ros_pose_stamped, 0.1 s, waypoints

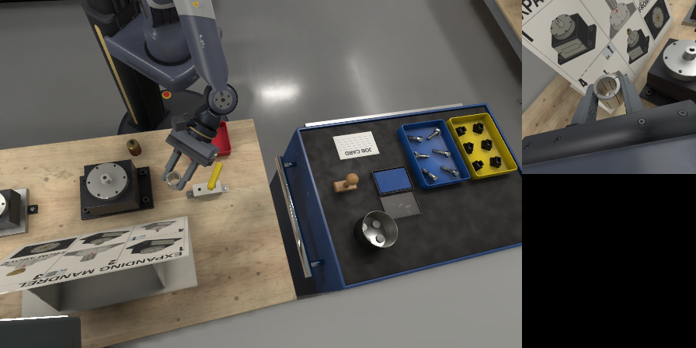R 394 -401 190, -1 -84 -54, -100 1 0, 34. Base. Camera 631 -583 936, -9 39 -92, 84 52 14
pose: {position: {x: 0.3944, y: -0.4008, z: 0.1902}, orientation: {x: 0.617, y: -0.624, z: 0.338, w: 0.340}}
gripper: {position: 0.0336}
base: {forward: 0.0000, left: 0.0000, turn_left: 0.000}

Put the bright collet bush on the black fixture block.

pose: {position: {x: 0.3216, y: -0.4264, z: 0.1854}, orientation: {x: 0.594, y: -0.646, z: 0.325, w: 0.353}}
gripper: {position: 0.0000}
base: {forward: 0.0000, left: -0.0001, turn_left: 0.000}
